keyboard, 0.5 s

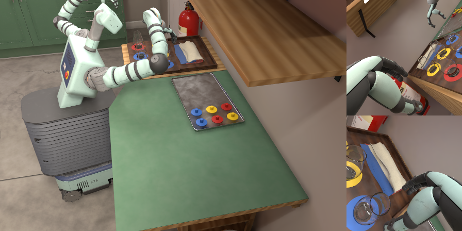R -37 776 1521, 0 100 0, 84 0 55, 66, tips 12 0 105, 18 79 105, 3 78 105. L -394 721 1889, 41 91 -9, -88 42 20, 52, tips 13 -7 105, 18 -71 106, 4 -72 106. Base. Camera 943, 0 65 76, 100 0 0

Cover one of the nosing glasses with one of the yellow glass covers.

R> d47 r1 s84 x12 thumb 1 7 0 index 0 -6 1 middle 0 -6 0
